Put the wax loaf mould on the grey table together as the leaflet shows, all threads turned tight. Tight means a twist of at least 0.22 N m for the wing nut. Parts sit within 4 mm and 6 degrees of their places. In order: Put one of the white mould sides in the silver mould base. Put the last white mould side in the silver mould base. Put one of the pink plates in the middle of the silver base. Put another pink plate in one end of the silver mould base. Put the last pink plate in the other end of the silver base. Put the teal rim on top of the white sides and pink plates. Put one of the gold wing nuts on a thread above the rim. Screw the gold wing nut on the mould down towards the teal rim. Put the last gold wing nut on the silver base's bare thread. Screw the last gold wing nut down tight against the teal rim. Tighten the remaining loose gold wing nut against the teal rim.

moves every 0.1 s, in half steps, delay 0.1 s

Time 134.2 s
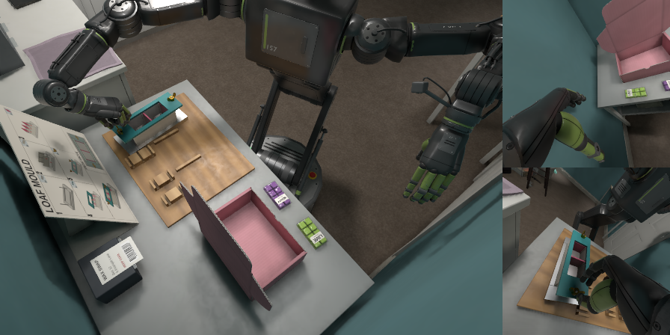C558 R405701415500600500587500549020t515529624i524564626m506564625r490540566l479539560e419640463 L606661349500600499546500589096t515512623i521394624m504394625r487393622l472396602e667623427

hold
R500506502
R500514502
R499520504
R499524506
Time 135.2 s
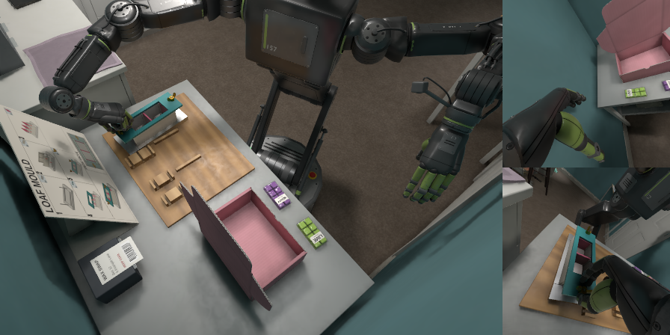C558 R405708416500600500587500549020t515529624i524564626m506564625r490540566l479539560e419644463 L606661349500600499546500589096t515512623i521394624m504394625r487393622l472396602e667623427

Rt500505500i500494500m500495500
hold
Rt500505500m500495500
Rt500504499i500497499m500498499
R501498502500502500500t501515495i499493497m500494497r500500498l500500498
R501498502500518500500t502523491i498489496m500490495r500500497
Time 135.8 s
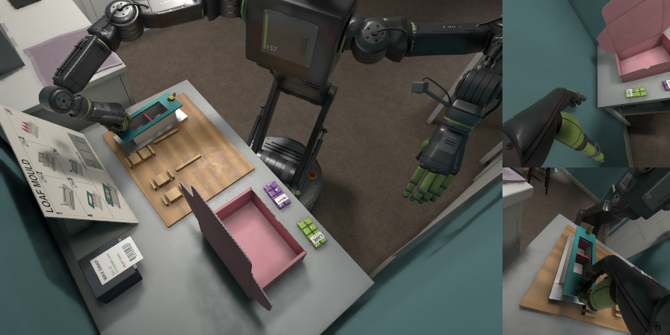C558 R405708416500600500588500548008t516535624i523556624m506559625r490540566l479539559e419643463 L606661349500600499546500589096t515512623i521394624m504394625r487393622l472396602e667623427

R501498502500538500500t502523491i498491496m500490495r500500497l501500497
R503498503500560500500m499489495r500500497e487496544
R503502503498578500500t502514494i499495498m499491496r500500497l501500498
R503502503498584500500t503515494r500500497l500500498
R504502501498586500500t503512495i500498500m500493497r500500497l500500498
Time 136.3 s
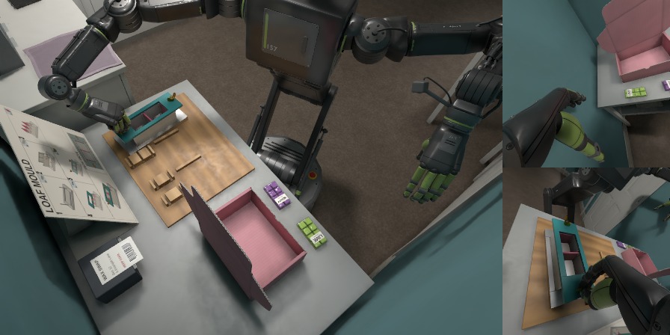C558 R405707416499600500600501494000t514541622i522550622m506558624r490540561l479539555e415643477 L606661349500600499546501589096t515512623i521394624m504394625r487393622l472396602e667623427

R504502501500586500500t503508497i500500501m500494498r500500497l500500498e488492584
R502502500500586500500t502505499i501502501m500496499l500501498
R502502500498586500500t502501500i501504501m499497499r500501498l500501498
R502504500498586500500t502499500i501504501m499498499
R500504500498584500500t502497500i500503501m499499499r499502500l500501499
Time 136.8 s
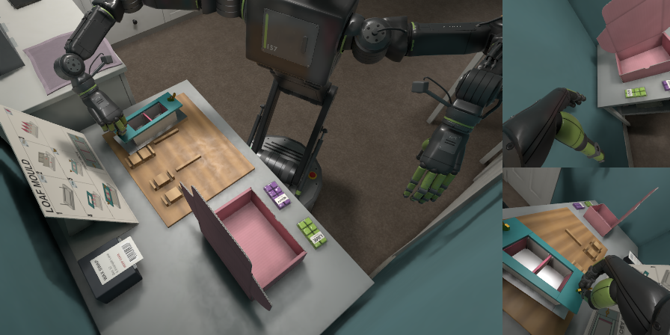C558 R406707415499600500566501425000t513541622i523553624m506559625r491540557l479540552e414642499 L606661349500600499546501589096t515512623i521394624m504394625r487393622l472396602e667623427

R500504500498584500500t502497501i500502501m500499500l500501501
R500504500500580500500t503500500i500500501m500497499r499501501
R500504502500572500500t503506499i500497499m500494498l500500501
R500504502500570500500t504511496i499494497m499492496r500501499
R502504500498568500500t503509497i499496498m499493497l500500499e502494517
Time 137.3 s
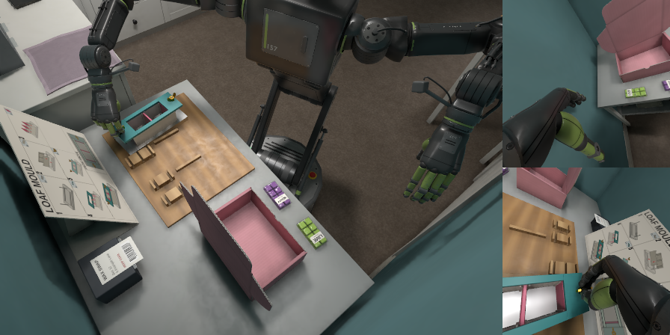C558 R406707415500600501508501400000t513541622i523553624m507559625r490542558l478541553e416641510 L606661349500600499546501589096t515512623i521394624m504394625r487393622l472396602e667623427

R502504500498566500500t502505499i500499500m499493498r500501498
R500504500500568500500l500501498
R498502500500570500500t503503499i500501500m500494498
R498502501500574502500t502500500i500502500m500495498
R498502501500582502500t502498501i500503501m500496499l501499501e489496458 Le498500500
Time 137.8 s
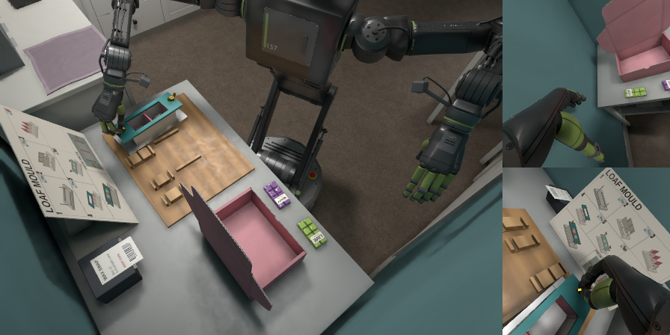C558 R406707414500600500449500414000t513541622i523551623m507559625r490543556l478542551e416640511 L606661349500600499546500589096t515512623i521394624m504394625r487393622l472396602e667623427

R498502500500586500500t502497501m499497499r500500501
R498502501500586500500t502496501i501502501r500499503l501499502
R498504501500586500500m500498499r500499503l501499503
R500504502502586500500t503496501m500498499r500499503l501499503
R499504504502586500500t503498501r500499503e498500415
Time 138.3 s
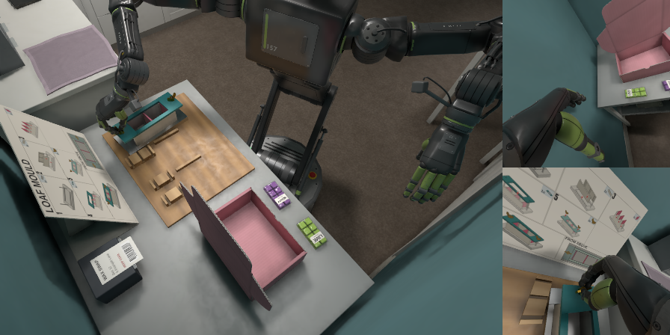C558 R405707414500600499403500475002t512539622i524555625m507559625r490542559l479540554e414640497 L606661349500600499546501589096t515512623i521394624m504394625r487393622l472396602e667623427

R499504504502586500500t503501501i499499500m499496499r500500501l500500501 Le500504498
R499504504502586500500t503504499i499497499m499495498r500501498l500501499
R499504504502586500500i499498499l500501498e509506428
R499504504502586500500t503501500m500496498r500501497
R499502506500586500500t503499501i501502501m500497499
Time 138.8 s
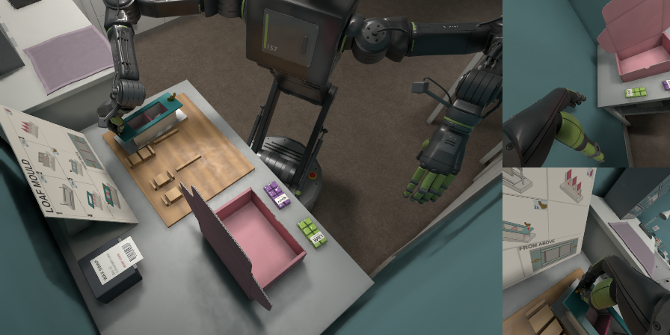C558 R405707414500600500418500557001t513540622i522552624m506560625r490542559l478541553e416641474 L606661349500600499546501589096t515512623i521394624m504394625r487393622l472396602e667623427

R499502506500586500500t503498501r500499500e514502444
R501504504502586500500r500499501l500500501e516484444
R501504502502578500500t503498501i500501500m499498499r500499502l501499502e516476450 Le500498500
R501504502500566498500t503497501r500500502e515478463
R501504502500544500500i500501500r500500503l501499502
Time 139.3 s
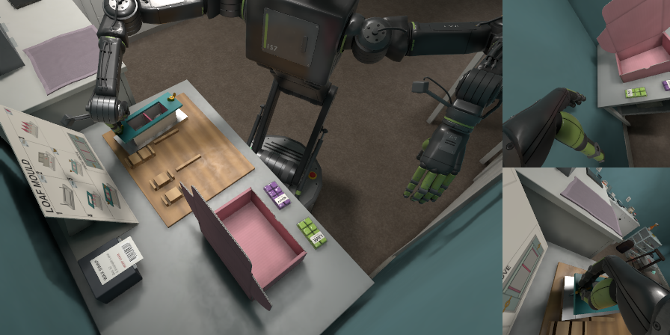C558 R404707415499600500471500596002t512540623i523555625m507560626r490541560l479540555e419639463 L606661349500600499546501589096t515512623i521394624m504394625r487393622l472396602e667623427

R501504502500520500500t503496501e505494487
Rt503497501r500499502
Rt503501501i500499500m500496499r500499500
Rt503504499i499497499m500494498r500500498l500501498
R500500502t503505499r500500497
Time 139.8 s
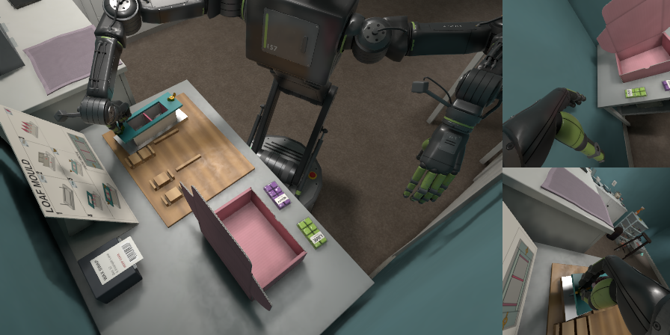C558 R404707415500600500485500599002t513540623i523554624m507560626r490541562l479540556e420636460 L606661349500600499546501589096t515512623i521394624m504394625r487393622l472396602e667623427

Rt503505498i499497499m499493497l500500498
R500500502r500501497l500501498
Rl500501498
R500500502500490500500t502503499m500496498r500500499l500500499
R502502500500464500500t500501500i500501500m500499500r500499501l500499501
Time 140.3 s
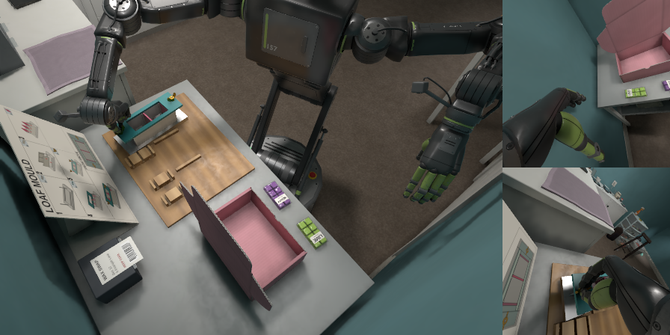C558 R404707415500600500484500599001t512540622i522551624m506560626r490542558l478541552e420636460 L606661349500600499546500589096t515512623i521394624m504394625r487393622l472396602e667623427

R502504500500442500500t500498500i500503500m500502500
R501504502500432500500t499495500i500505500m500504500r500500501
R501500502502440500500t499492501i500508501m500506500r500500502l500500502
R499490504502466500500t500489502i501508501m500504500r500499503
R499480504500488500500t501488503i501506502m500501500r500498503e499484506
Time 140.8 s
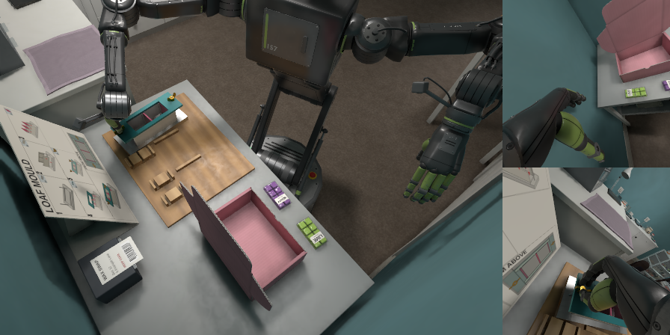C558 R405707415500600500439499579010t513536622i522558624m507564626r490541560l478540555e418634466 L606661349500600499546500589096t515512623i521394624m504394625r487393622l472396602e667623427

R500470502500490500500t501494502i501504501r500499503l500500502
R502470500500480500500t501499501
R501482502500464500500r500500502
R500494502500450500500i500501500r500501502l501499503
R500498502500436500500
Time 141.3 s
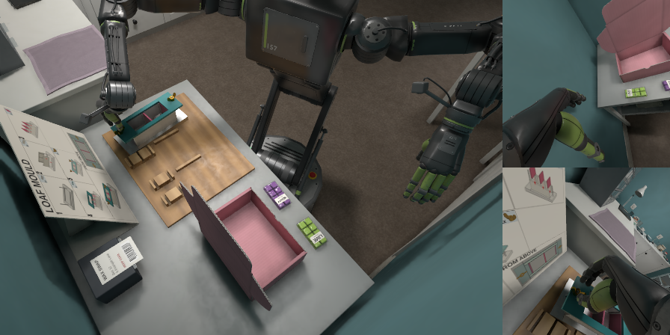C558 R405701415499600500420499560020t515529625i523564625m507564626r490539565l478540558e417630472 L606661349500600500546500589096t515512623i521394624m504394625r487393622l472396602e667623427

R501498502500428500500e491490553
R501498502500426500500
R501498502500424500500
R501498502500424500500
R500500502500424498500
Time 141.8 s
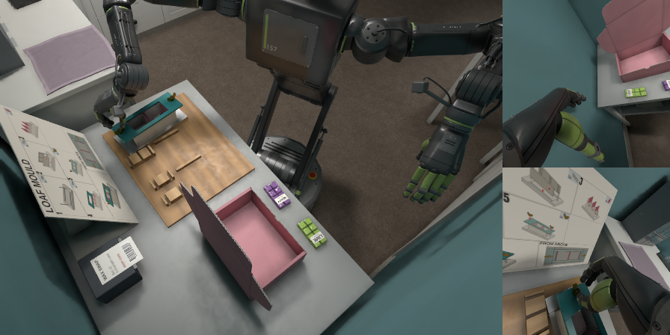C558 R405701415499600500400499495020t515529625i523564625m507564626r490540566l479539559e414630488 L606661349500600499546501589096t515512623i521394624m504394625r487393622l472396602e667624427

R500500500500426498500
R500498500500424500500
R501498502500424500500
R501498502498424500500
R500500502498424500500
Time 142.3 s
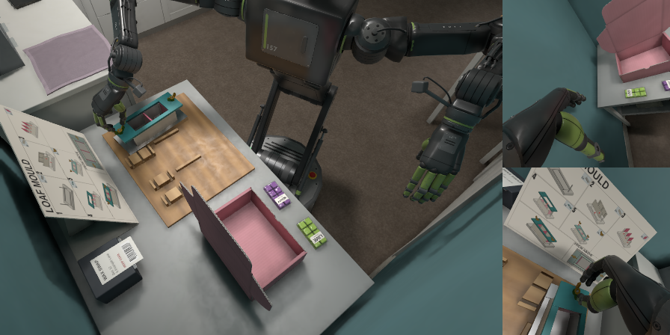C558 R405701415500600501423500436020t515529625i523564625m507564626r490540566l479539559e415634504 L606661349500600499546501589096t515512623i521394624m504394625r487393622l472396602e667624427

R500500500500426500500
R500498500500428500500
R500498500500430500500
R500500500500432500500
R500500500500432500500
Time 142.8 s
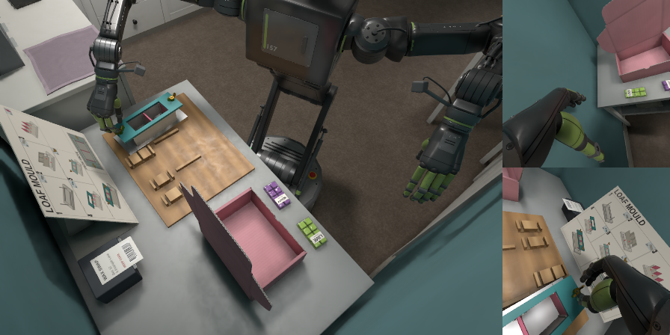C558 R405701415500600501485501401020t515529625i523564625m507564626r490540566l479539559e417637512 L606661349500600499546501589096t515512623i521394624m504394625r487393622l472396602e667624427

R502498500500428500500
R502498500500426500500
R502498500500430500500
R502498500500440500500
R502498499498456500500
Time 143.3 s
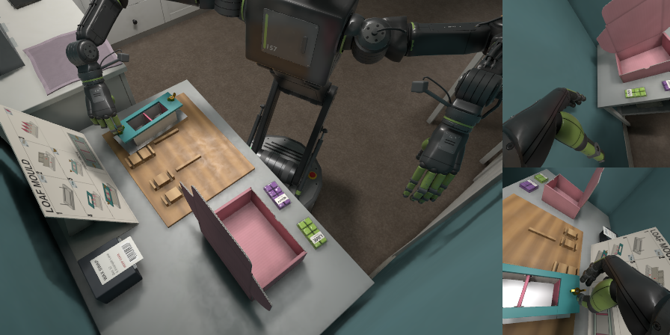C558 R405701415500600501545501411020t515529625i523564625m507564626r490540566l479539559e415637504 L606661349500600499546501589096t515512623i521394624m504394625r487393622l472396602e667624427

R502498500498472500500
R501498502500484500500
hold
hold
R501506502
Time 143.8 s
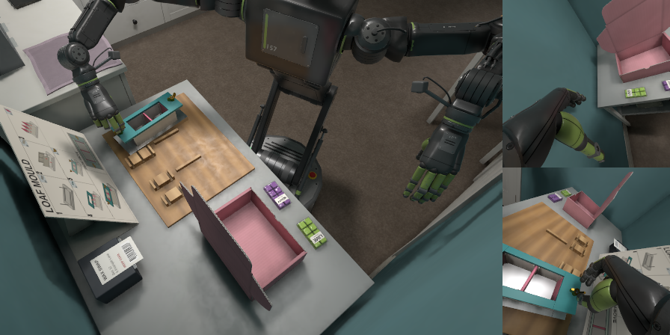C558 R405701414500600500557500418020t515529625i523564625m507564626r490540566l479539559e414638501 L606661349500600499546501589096t515512623i521394624m504394625r487393622l472396602e667624427

R501512502
R503518503
R503522503
R503520505
R501514504
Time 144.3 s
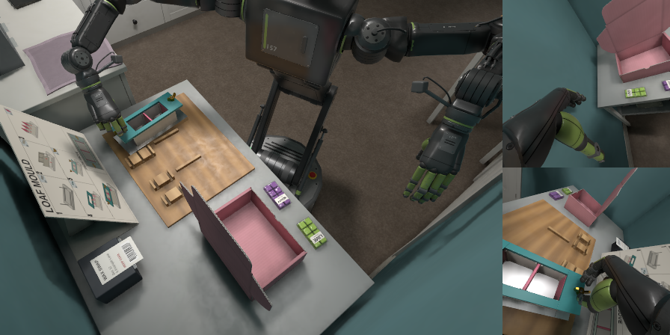C558 R406706415500600500557500418020t515529625i523564625m507564626r490540566l479539559e414639501 L606661349500600499546500589096t515512623i521394624m504394625r487393622l472396602e667624427

R500506502
hold
hold
R502498500t500506500i500495500m500494500
hold
Ri500495500
